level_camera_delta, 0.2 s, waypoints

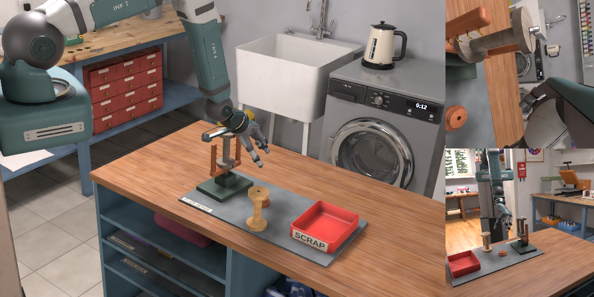R 137 700 1359, 53 83 -16, 30 0 96, 51, tips 15 2 124, 15 92 125, 6 43 74. Camera 867, 1 45 89, 100 -3 0

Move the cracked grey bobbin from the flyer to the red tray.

R492448506500498500501t500500500i500500500m500500500
